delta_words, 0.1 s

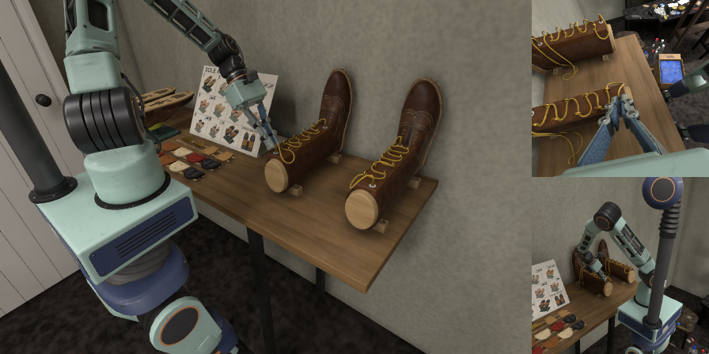R -15 366 750, 41 81 -43, -68 -5 -73, 6. Base. Camera 534, -4 54 84, 100 8 0

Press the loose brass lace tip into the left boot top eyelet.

R down 6 tipaway 2 tipleft 1 close 6 B500500500
